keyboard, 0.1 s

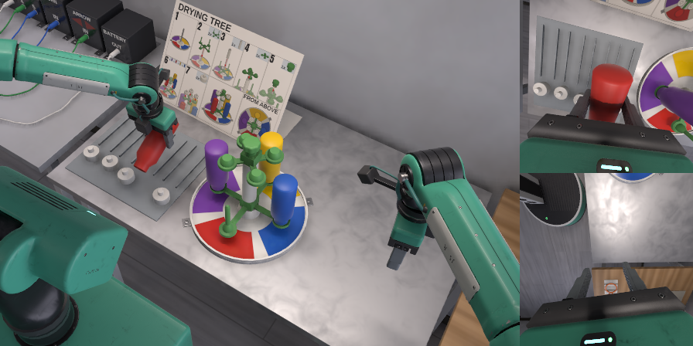R 277 810 487, 1 100 -1, 39 1 92, 60. L -217 996 904, 5 99 15, 88 3 -48, 55. Base. Camera 1141, 3 78 63, 100 -4 0

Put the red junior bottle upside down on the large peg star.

L> d9 r12 s13 i4 q1 l2 x10
